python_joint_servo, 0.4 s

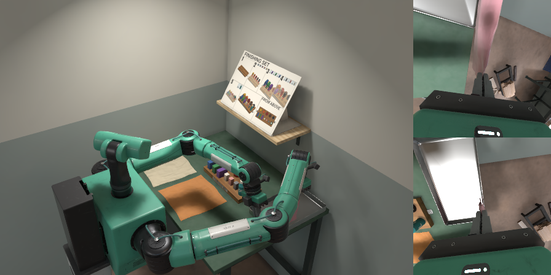R joints 98 24 -90 59 -88 98 -147, 757 -212 181, 0 -5 -100, 3 -100 5, 2. L joints 96 -2 -86 81 97 -76 85, 536 -218 182, 1 -32 -95, 2 -95 32, 2. Torso joints 543. Base. Camera -264 -1076 1321, 46 71 -54, 84 -55 -1
right.servo_j([1.702, 0.423, -1.571, 1.035, -1.540, 1.706, -2.565])
right.gripper.move(0.002)
left.servo_j([1.681, -0.038, -1.497, 1.412, 1.689, -1.325, 1.480])
left.gripper.move(0.002)
torso.move(0.543)
base.move(0.000, 0.000, 0.000)

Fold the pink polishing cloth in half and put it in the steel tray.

right.servo_j([1.706, 0.387, -1.580, 0.893, -1.557, 1.704, -2.686])
left.servo_j([1.662, -0.083, -1.482, 1.295, 1.686, -1.287, 1.420])
left.gripper.move(0.004)
base.move(0.000, 0.000, 0.001)
